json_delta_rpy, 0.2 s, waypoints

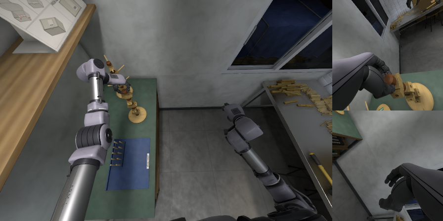R 419 -435 350, 19 -39 -90, 98 6 18, 43, tips 15 18 124, 23 76 125, 5 76 125, -11 40 66, -27 38 59. L 695 160 383, 1 0 -100, -31 95 0, 25, tips 15 -26 124, 22 -66 125, 5 -65 125, -12 -43 56, -28 -40 51. Base. Camera 221 -13 965, 43 -9 -90, -21 -98 0

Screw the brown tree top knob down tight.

{"right": {"position": {"x": -0.8, "y": -0.2, "z": -0.1}, "rotation": {"roll": 0.0, "pitch": 0.1, "yaw": 0.0}, "thumb": {"thumb_x": -0.1, "thumb_y": 0.1, "thumb_z": 0.0}, "index": {"index_x": 0.3, "index_y": -0.4, "index_z": -0.2}, "ring": {"ring_x": -0.2, "ring_y": 0.8, "ring_z": -0.7}, "little": {"little_x": -0.3, "little_y": -0.1, "little_z": 0.1}}, "left": {"position": {"x": -1.1, "y": 0.1, "z": 1.0}, "rotation": {"roll": -0.4, "pitch": 0.6, "yaw": 5.0}, "thumb": {"thumb_x": -1.0, "thumb_y": 1.0, "thumb_z": 0.0}, "index": {"index_x": 0.0, "index_y": -0.7, "index_z": -0.1}, "middle": {"middle_x": 0.0, "middle_y": -1.0, "middle_z": 0.0}, "ring": {"ring_x": 0.1, "ring_y": 0.0, "ring_z": -0.1}, "little": {"little_x": 0.2, "little_y": -0.1, "little_z": -0.1}}}
